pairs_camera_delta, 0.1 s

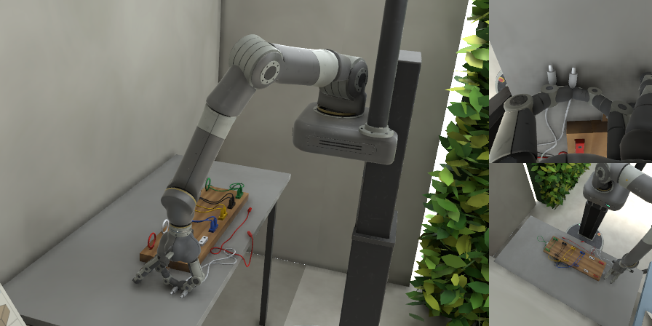R -182 344 1413, -7 93 37, -92 -20 33, 0, tips 0 -8 158, 30 117 163, 0 11 160, -30 116 164. Base. Camera 851, 6 -93 -37

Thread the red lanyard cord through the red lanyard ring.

position x=+3 y=+3 z=+1 rotation rx=-0.5 ry=+0.5 rz=-1.2 thumb thumb_x=+0 thumb_y=+12 thumb_z=-8 index index_x=+0 index_y=-7 index_z=+5 middle middle_x=+0 middle_y=-19 middle_z=-12 ring ring_x=+0 ring_y=-7 ring_z=+5 | base forward=+0 left=+0 turn_left=+0.0
